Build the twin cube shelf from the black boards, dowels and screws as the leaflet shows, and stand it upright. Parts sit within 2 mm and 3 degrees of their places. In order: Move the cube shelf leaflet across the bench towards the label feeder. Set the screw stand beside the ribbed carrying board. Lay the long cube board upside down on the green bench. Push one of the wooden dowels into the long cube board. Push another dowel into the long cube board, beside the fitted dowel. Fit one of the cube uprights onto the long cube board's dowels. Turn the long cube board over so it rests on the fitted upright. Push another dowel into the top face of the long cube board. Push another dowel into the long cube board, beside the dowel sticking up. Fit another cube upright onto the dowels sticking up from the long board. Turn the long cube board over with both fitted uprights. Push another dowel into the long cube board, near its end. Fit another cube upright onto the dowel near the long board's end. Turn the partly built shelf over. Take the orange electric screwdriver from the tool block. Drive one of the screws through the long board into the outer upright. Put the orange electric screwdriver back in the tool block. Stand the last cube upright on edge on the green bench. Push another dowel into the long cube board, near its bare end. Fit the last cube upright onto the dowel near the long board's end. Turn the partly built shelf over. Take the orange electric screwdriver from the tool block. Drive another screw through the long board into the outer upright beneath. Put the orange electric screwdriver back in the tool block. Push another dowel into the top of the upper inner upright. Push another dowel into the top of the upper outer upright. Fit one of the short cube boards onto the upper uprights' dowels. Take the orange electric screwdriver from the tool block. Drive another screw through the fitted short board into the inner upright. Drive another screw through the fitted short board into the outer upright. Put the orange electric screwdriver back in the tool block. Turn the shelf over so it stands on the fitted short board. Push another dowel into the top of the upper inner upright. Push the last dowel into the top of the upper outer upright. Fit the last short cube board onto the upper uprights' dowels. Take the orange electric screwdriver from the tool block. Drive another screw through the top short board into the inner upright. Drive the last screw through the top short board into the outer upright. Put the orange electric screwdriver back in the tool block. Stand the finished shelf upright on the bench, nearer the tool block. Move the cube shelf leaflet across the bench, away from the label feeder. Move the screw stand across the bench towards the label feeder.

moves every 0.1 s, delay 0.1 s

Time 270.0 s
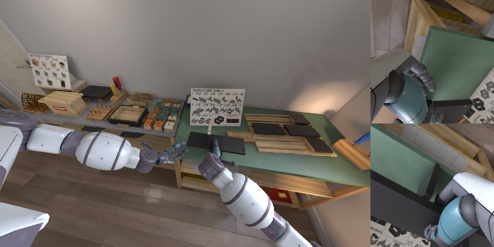C545 R543655360524503597499600498009t520543653i530571654m506573654e604648234 L497659359579495561493400501038t522470653i530412654m506412654e361572311

L529498522t500501500i500500501m500501500e529498525
L525498519i500500501e525498521
L519498515i500499500m500499500e519498515
L513499510e513499511
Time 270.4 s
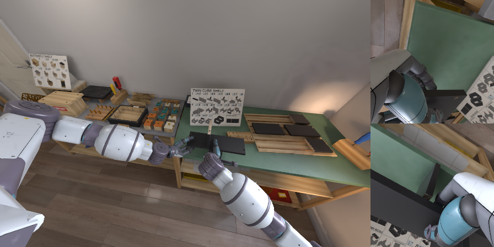C545 R543656361524502597499600498009t520542653i530570654m505573654e604648234 L508658368579494561493400501037t522470653i530412655m506414654e372572322

L507499506e507499506
L503500502e504499503
Le501499501
hold
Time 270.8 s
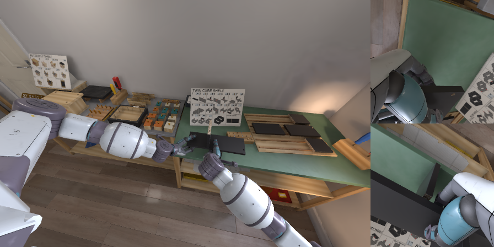C545 R543656361524502597499600498009t520542653i530571654m505573654e604648234 L511658370579495561493400501038t521471653i530413654m506413654e376572325

hold
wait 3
Lt500497500i500503500m500503500
Lt500495500i500504500m500505500
Li500504500
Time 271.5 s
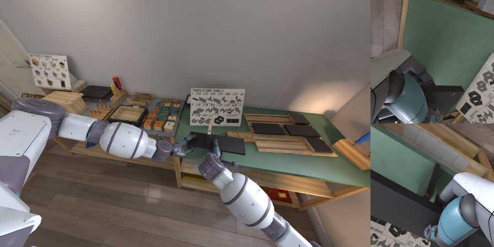C545 R543655360524503597499600498009t520542653i530570654m505573654e604648234 L511658370579495561493400501035t522470653i530414654m506414654e376571325

Lt500496500i500504500m500505500
Lt500497500i500504500m500505500
Lt500497500i500504500m500505500
Lt500497500i500504500m500505500
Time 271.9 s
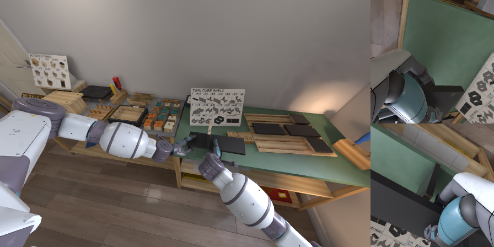C545 R543655360524503597499600498009t520542653i530570654m505573654e604648234 L511658370579495561493400501026t522465653i530419654m506420654e376571325

Lt500496500i500504500m500505500
Li500504500m500505500
Lt499496500i500504500m500505500
Lt499496500i500505500m500505500
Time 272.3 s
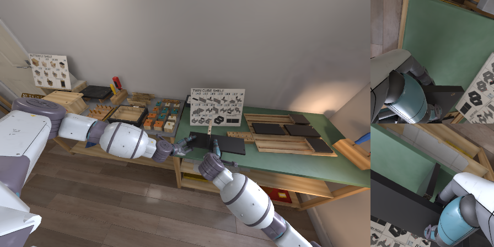C545 R543655360524502597499600498009t520542653i530570654m505573654e604648234 L511658370579495561493400501015t522461653i530424654m506426655e376571325

Rt507533486i499479491 Lt500496500i500505500m500499500
Lt500501500i500505500
Lt500497499i500501499m500503499
Lt501491498i500504498m500506499
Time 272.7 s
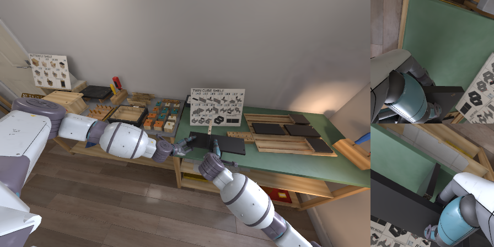C545 R543655360524502597499600498009t520542653i529571654m505573654e604648234 L511658370579495561493400501013t521460654i530427655m506426655e376571325

Lt501485496i500507497m500507498
Lt501485496i500509497
Lm500506497
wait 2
R500501500t504517495i500489496m501493497 L501499500500500501500
Rt500499500i500499500m500499500 L502497500500500502500
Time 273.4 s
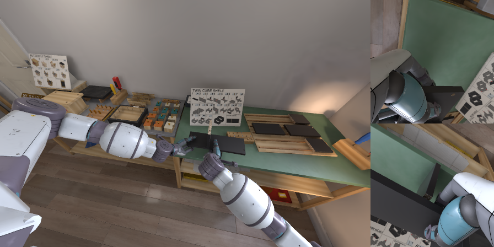C545 R543655360524502597499600498009t520542653i529571654m505573654e604648234 L511658370579495561493400501010t521459653i530428654m505428655e376571325

R500500500500500500500i500501500m500501500 L503496500500500502500
L504496500500500502500
R499499498t500501500i500501500m500502500 L504496499500500503500
R498499493t500500499i500501500 L504496499501500503500
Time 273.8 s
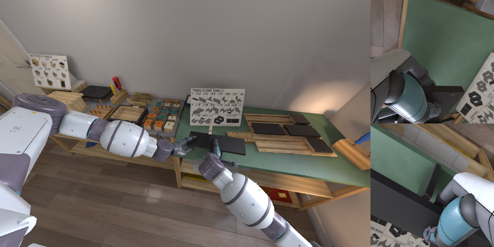C545 R543655360524502597499600498013t521539653i529572655m505574654e604648234 L511657370579497561496400501010t522458653i530428654m505428655e378569327

R497500485t500497500i500505500m500505500 L504497499
R495500477t500493499i500511499m500508500 L503497499500500502500
R492500469t501488500i501513500m500511500
R491499464t501489500i501512500m501511500
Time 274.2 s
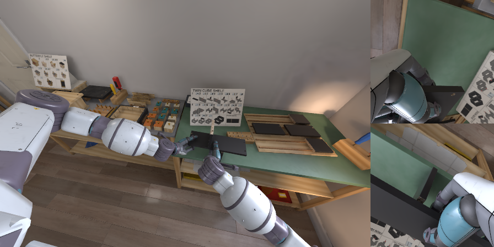C545 R542655355524503597499600497021t520537653i529577654m505578654e604648230 L513656369579499561499400500010t522458653i530428654m505428655e380566329

R491499463t501490500i501511500m501512500e498504475
R492499467t500494500m501508500
R493501475
R497500484500501499500m500501500
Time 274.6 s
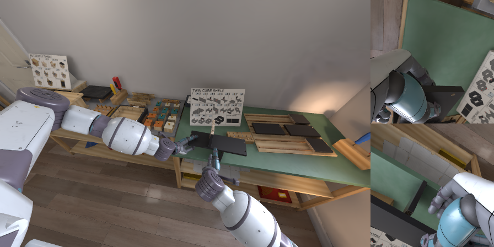C545 R538655340524503597499600497047t521524653i530592654m506592654e604650221 L513656369579500561500400500010t521458653i530428654m505428655e381565329

R498500493
hold
hold
hold
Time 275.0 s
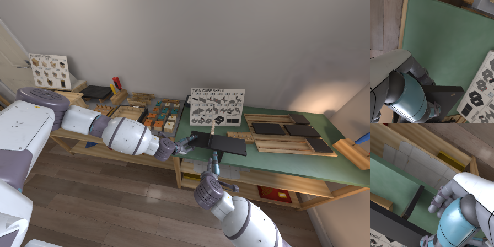C545 R537655336524503597500600497050t521523653i530593654m506593654e604650218 L513656369579500561500400500010t521458653i530428654m505428655e381565329

R501498500501501501500t500502500m500499500
R502496500503503503500t500505500i500496500m500495500
R503494501505506505500
R504491502507508507500t500504500m500495500
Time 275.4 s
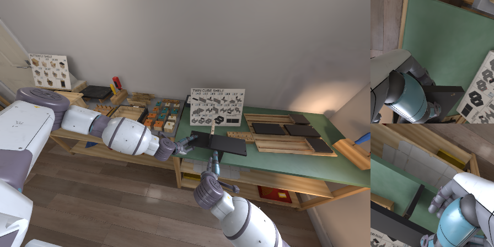C545 R538654336527501596497600500045t521526653i530591654m506591654e603650218 L513656369579500561500400500010t521458653i530428654m505428655e381565329

R506488503509510509500t500503500i500497500m500495500
R507486503510511510500t500503500i500497500m500495500
R508486504511512511500t500503500i500497500m500495500
R510486505511511512500t500503500i500497500m500495500
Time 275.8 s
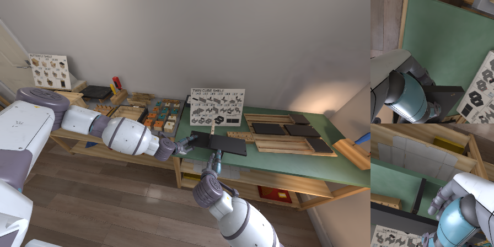C545 R541649337541493591485598514036t521529653i530587654m506584654e599653215 L513656369579500561500400500010t521458653i530428654m505428655e381565329

R511486507511511513500t500503500i500497500m500495500
R513486508510510513500t500503500i500497500m500495500
R515487508510509513500t500504500i500497500m500495500 Lm501507497
R516488509509508514500t500504500i500497500m500495500
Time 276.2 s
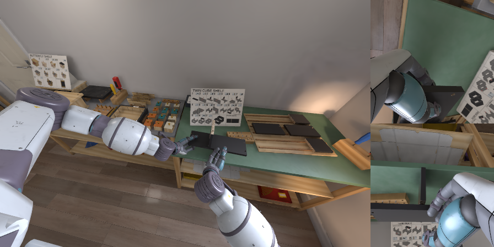C545 R547643340556490582471590531028t522533653i530583654m506578654e594655213 L513656369579500561500400500010t521458653i530428654m505428655e381565329

R518488510509508515500t500504500i500497500m500495500
R519488512509508515500t500504500i500497500m500495500
R521489513509507515500t500504500i500497500m500495500
R522489513508507515500t500504500i500497500m500495500
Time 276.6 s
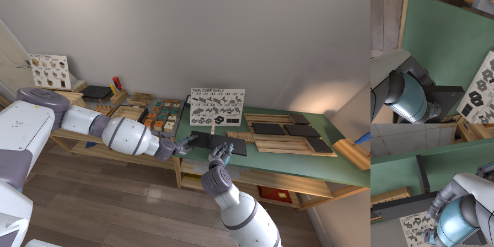C545 R556637345568494573456576548017t522538653i530579654m506572654e592656212 L513656369579500561500400500010t522458653i530428654m506428655e381565329

R524489514507506516500t500504500i500497500m500495500
R525489515507506517500t500504500i500497500m500495500
R526490516507506517500t499504500i500497500m500496500
R526491516507506517500t499504500i500497500
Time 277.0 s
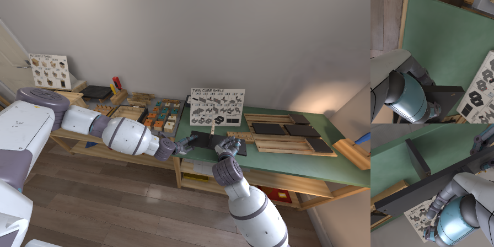C545 R565634350574502567446561558009t522542653i529576654m506566655e592656212 L513656369579500561500400500010t522458653i530428654m506428655e381565329

R526491516506505517500t500504500i500497500
R527492515505505518500t500504500i500496500
R527492515505504518500t500504500
R527493516505504518500t500504500i500496500
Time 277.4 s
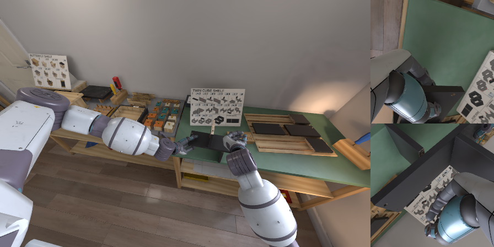C545 R577631357577519561437538568000t521547653i529572654m506565655e592656215 L513656369579500561500400500010t522458653i530428654m506428655e381565329

R527493516504504518500t500504500i500496500
R526494515503504518500i500496500
R525494514503504519500i500496500
R525495514502504519500t499500500e498499511
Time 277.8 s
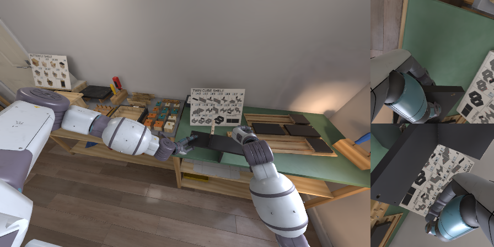C545 R586629362574533559434520572000t522551653i529568654m506565654e593655218 L513656369579500561500400500010t522458653i530428654m506428655e381565329

R524495513501504519500t501508497i500495498m500497498e498499513
R522495512501504519500t502520492i500488495m500493497
R520497510500504519500t504531486i499482491m501490495
R517497508499504518500t503525490i499485494m501493497
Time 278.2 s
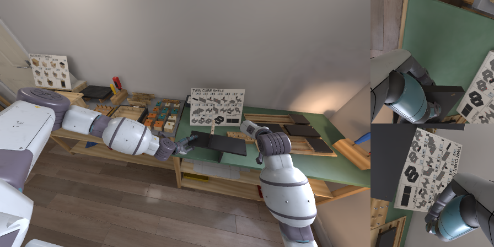C545 R596628367565552555435500576000t521554652i530566654m506562653e593655223 L513656370579500561500400500010t522458653i530428654m506428655e381565329

R515498507498505518500t502516494i500490496m500497498
R513499506498505518500t502508497i502495498m499499500
R510500504496505518500t501500499i501500500m499501501
R506501502495504518500t500498500i501501500m499502501
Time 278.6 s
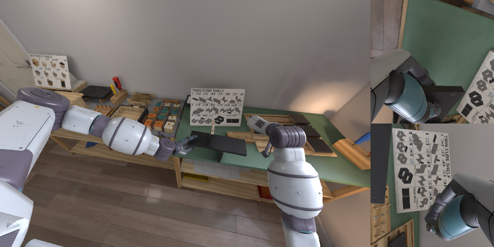C545 R601628370553569550442486580000t521554652i530567654m506562654e592654229 L513656370579500561500400500010t522458653i530428654m506428655e381565329

R502501499494505518500e490501517
R499502497494506517500m500501500
R495502495493506516500
R491503492491506516500t501512495i499492497m501496498
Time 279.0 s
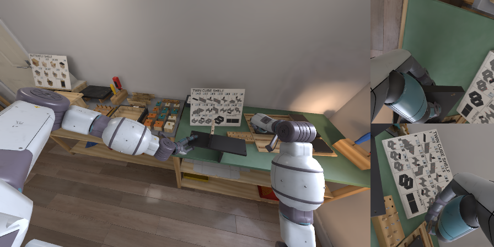C545 R601629369537584540452480585000t521552652i531568654m505564654e589654236 L513656369579500561500400500010t522458653i530428654m506428655e381565329

R488505490490507516500t503524489i499484493m501492496
R484505488490507515500t504528487i499482492m501490495
R480506486489507514500t503519492i499488495m501494497e488501509
R478506484488508513500t501510495i498493497m500497498e501498504
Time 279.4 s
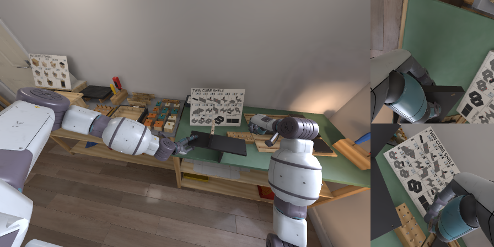C545 R595632364520595526465482592000t521557650i533566654m505561653e583655241 L513656369579500561500400500010t522458653i530428654m506428655e381565329

R476507483487508512500t500503498i498498499m501500500e500499503
R476509482488508511500t499496501i499502501m500502501e493502503
R478512485490507510500t499496501i500503501m500502501e495502498
R482515488492506507500e505501492 L500500500
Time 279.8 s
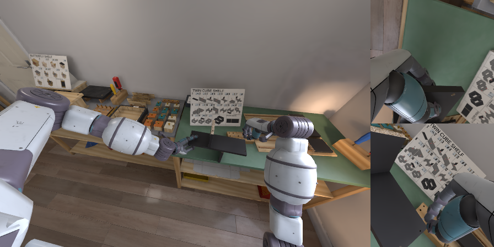C545 R584635356505600508477493597000t521554651i531568654m506562654e581655242 L513656369579500561500400500010t522458653i530428654m506428655e381565329

R489515493494503504500i500501500e506500491
R496516496497502502500i499499500e501502492
R499510499t501511496i499491497m500496498e498502494
R499506499500500501500t502523490i498483493m501492496
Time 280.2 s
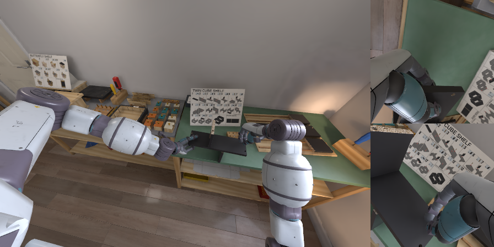C545 R580642353500600501482499598000t521553651i531568654m505563654e582656238 L513656369579500561500400500010t522458653i530428654m506428655e381565329

Rt503529486i499480491m501490495
Rt502521490i499485493m501493496
Rt501513494i498491496m500496498
Rt500503498i496498499m500498499
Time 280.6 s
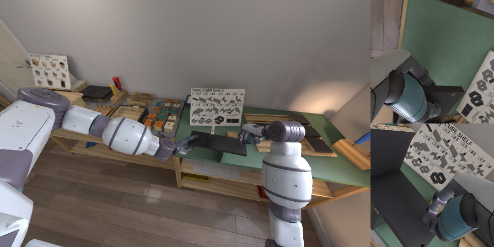C545 R580642353499600502482498598000t521559649i534564653m505562653e582656238 L513656369579500561500400500010t522458653i530428654m506428655e381565329

R501501501t499496501i498502501m500501501 Lt501482494i499511496m500509496
R502504502t499492501i499504501m500502501 Lt502470488i499519492m501513494
R502508503499500499500i500503501 Lt504461482i499525489m501516492
R502510503t499494501 Lt504461482m501517492
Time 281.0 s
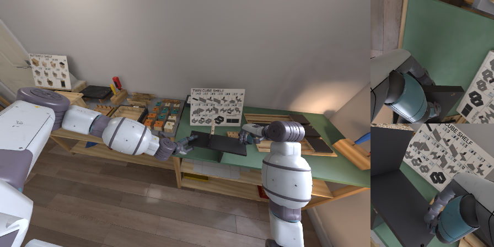C545 R580644354500600501482499598000t520553650i531569654m505563654e582656237 L513656369579500561500400500009t522457653i531428654m506428655e381565329

R501510501
R500509500t501513496i499490497m500496498 Li495525488
R499507500t500492502i499499501m500501501
R500506500t500493503i499498501m500501501 L500502500
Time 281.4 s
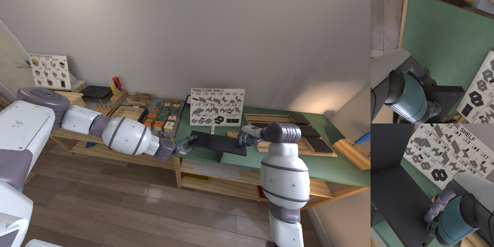C545 R581647354500600501482499598000t519553650i531565654m505563654e582656236 L513656370579500561500400500008t520457653i524429654m505429655e381565329

R500507500t500493503 L501504500t506461482i504524490
R500510500 L500506500
R500512500t501501500 L500507500
R500515500t501502500i500501500 L500508500
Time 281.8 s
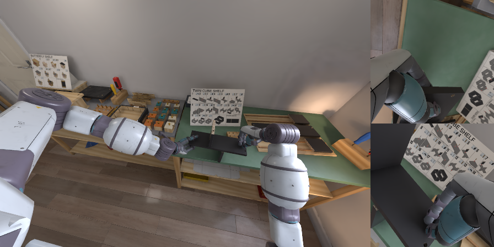C545 R581648355500600501482499598000t519547652i531564655m505564655e582657237 L513656371579499561500400499008t520459653i525431653m505430654e381566330

R500516500 L500508500
R500518500t502503500 L500509500t505458481i504520491m501513493
R500519501m501501500 L500509500
R500521501499500500500t502503501 L500510501t506457481i504522490m501512494
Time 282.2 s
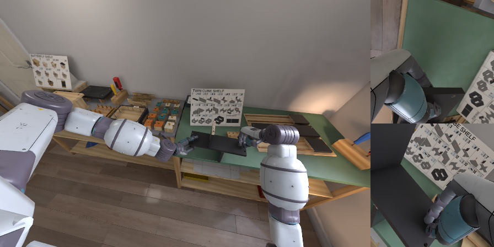C545 R581649355500600502482498598000t519547653i530565655m505564655e582657236 L514658371579499561499400499008t521461653i527432653m506431654e382568330

R500522501t502504501i499499500 L499510501
R500524501t503504499i499496499m500498499 L499511501
R500525502t505519492i499486494m500493496 L500510501
R500526502t507527488i499480491m501490495 L500510502
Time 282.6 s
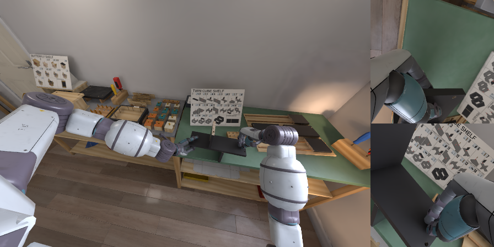C545 R581650356500600502483498598000t518549653i530565655m506564654e582657236 L514659371579498561499400499009t521463654i525434652m506433653e382569331

R500526502t508539480i499473486m501488493 L499510502
R500526500t508536482
L500509502
hold
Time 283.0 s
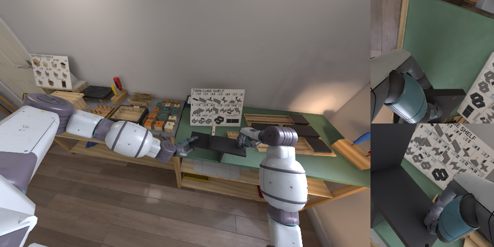C545 R581651356499600503483497598000t518554651i529561653m505562653e582657235 L514660371579498561499400499009t521464654i525435652m506434653e382570331

hold
hold
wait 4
R502521500t508529486i499480490m502491495 L499506502t505459484i504514493m500507496
R502517500t507523490i499484493m501493497 L499504502t503465488i504510495m500504497
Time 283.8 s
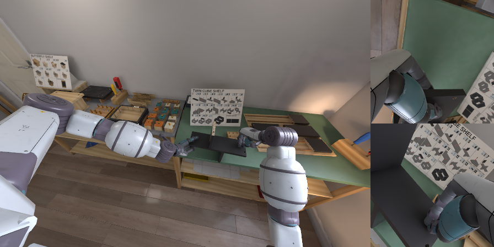C545 R581651356499600503483497598000t518554651i529561653m505562653e582657235 L514660371579498561499400499009t521464654i526435652m506435653e382570330

R501512501t506519492i499487494m501494497 L499502502t503470490i503508496m500503498
R501508500t505517494i499489495m500495498 L499500502t502472491i500506497m501503498
R502504501t506516495i501490496e497500499 L499499503t502475493i499506498m501503499
R502500501t506514495i501491496m501496498 L499498503t502478494i499506498
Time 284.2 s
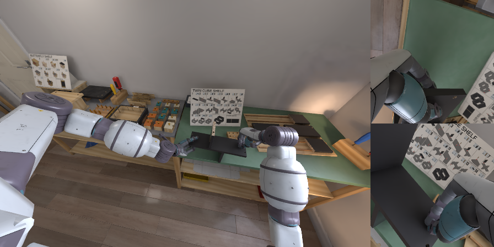C545 R580650354499600502482498598000t518553651i528562654m505562653e582657234 L513659369579499561499400500009t522463654i530433652m506433653e381569329

R501493501t505513495 Lt501480495
R500486500i499491496m501496498 L500500500t501482495m500506497
R500484499t504511496m500496498 L500502498500500500500t501483495
R500487498
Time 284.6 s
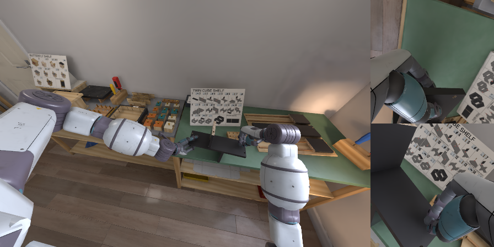C545 R581647354500600502482499598000t519553652i530563654m506563654e581656236 L513657370579500561500400500010t521461654i529431653m506431654e381567329

R500493499i500492497 Lt502484495m500506498
R500498499i500492497 Li500507497
R500501499t504511497m501497499
Rt503504499i499496498m501499499 Lm500505498
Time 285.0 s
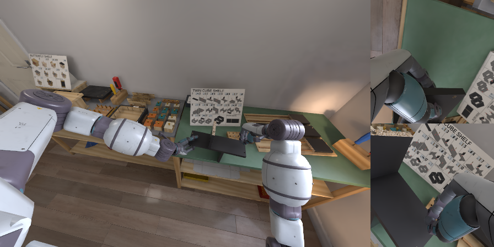C545 R581642354500600501482499598000t519553652i530563654m505563654e583655239 L513658370579500561500400499010t521462654i529432653m506431654e381567329

Rt502499500i500499500m500501500
Rt502499500i500499500
Rt502499500i500499500
hold
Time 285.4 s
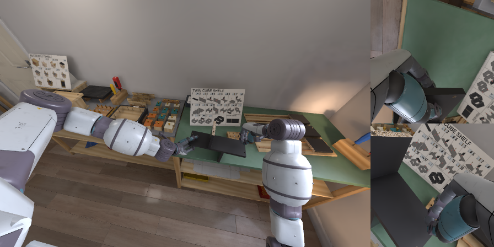C545 R581642354500600501482499598000t519551652i530563655m506564654e583655239 L513658370579500561500400499010t522462654i530432653m506431654e381567329

R499504499
R499506499i500500499
Rm500499500
hold
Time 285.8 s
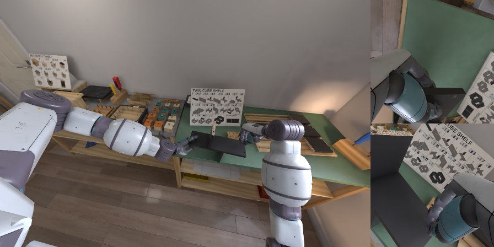C545 R581643354500600501482499598000t519551652i530563654m506564654e583656239 L513658370579500561500400499010t522462654i530432653m506431654e381567329

hold
Rt502499500i500502501
Rt501487503i500515504m501496496
Rt499468505i497539505m502485472
Rt501451503i497547502m503487451
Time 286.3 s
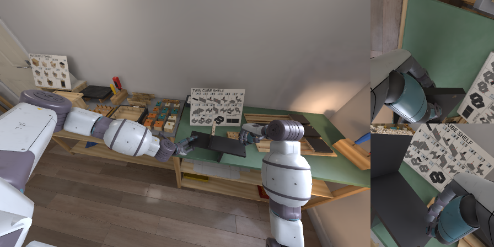C545 R581643354500600501482499598002t520544654i530573657m506561651e583656238 L513658370579500561500400500010t522462654i530432653m506431654e381567329

Rt502455499i495542497m502497448
Rt502467496i494524496
Rt501480495i495518494
Ri496510497m500502496
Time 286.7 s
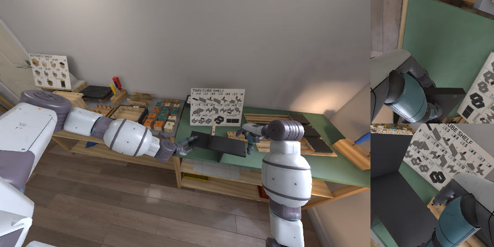C545 R581643354500600501482499598074t521494654i524622655m509553595e583656238 L513658370579500561500400500010t522462654i530432653m506431654e381567329

hold
hold
R504501504500499500500t500506501i500496501 L500502500
R509501509500496500500t500510502i500492502 L500503500
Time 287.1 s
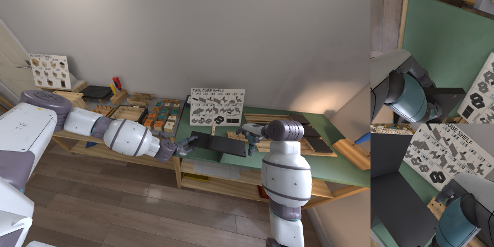C545 R581643355500600501482499598084t522487652i522628653m509554593e583656239 L513658370579500561500400500010t522462654i530432653m506431654e381568329

R516502517501493500500t500512502i500489502 L501504500
R522503523501490501500t500512501i500489501 L501504500
R528506529501487501500t500512500i500489500e520486522 Lt501485496m501506497
R531509533501485501500t500510500i500490500e521484525
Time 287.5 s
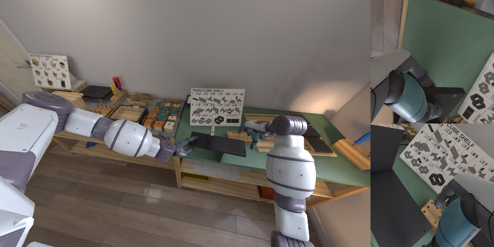C545 R588644362500600502471498596064t522501654i522615655m509554593e588653243 L513659370579500561500400500010t522461654i530431653m506431654e382568329

R530514533501485501500t500509499i500490499e520483523
R530518532502486501500t500508496i500490494e519483521
R528522530502487501500t501510489i501490488e515484520
R527527528502488501500t502511484i502491484e513485520
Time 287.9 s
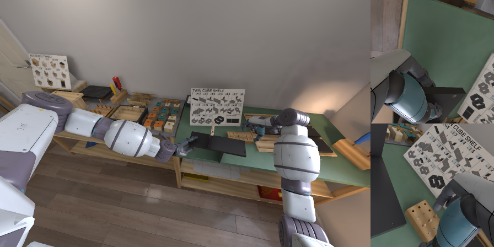C545 R600649376498600503452497587045t522513651i522601652m509554593e596646253 L513660370579500561500400500010t522462654i530431653m506431654e381568329

R525530526502488501500t502508485i503491486e510486520
R523532524501489500500t501506490i502491492
R518533519501492500500t500507495i501490497
R513532514501494500500t500509498i501490500
